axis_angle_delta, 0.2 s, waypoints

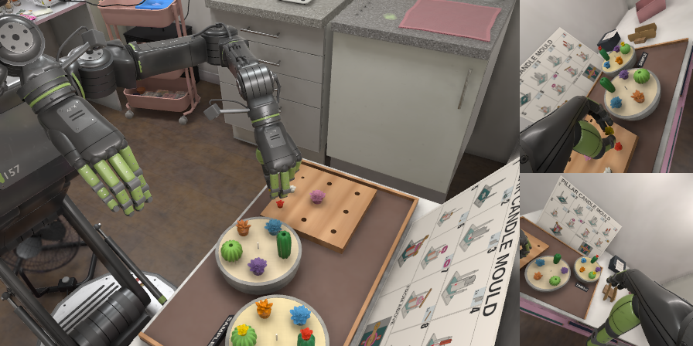R 427 -7 312, 0 0 -100, 100 0 0, 96, tips 15 -12 123, 21 106 124, 4 106 125, -13 107 122, -28 104 102. L 492 286 103, 0 -1 -100, -87 49 0, 15, tips 15 -32 124, 24 -62 125, 7 -61 124, -10 -41 58, -22 -41 52. Camera 903 -239 738, -49 57 -66, 79 61 -6

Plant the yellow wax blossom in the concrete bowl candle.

right position: 0.0 0.0 0.0; rotation: -0.16 -0.99 0.02 0.1
left position: 0.5 -5.0 1.1; rotation: -0.91 -0.36 -0.21 0.1; gripper: 0.0; thumb: 0.1 -0.4 -0.1; index: -0.1 0.2 0.0; middle: 0.0 0.1 0.0; ring: 0.0 0.0 0.0; little: 0.0 0.0 0.0
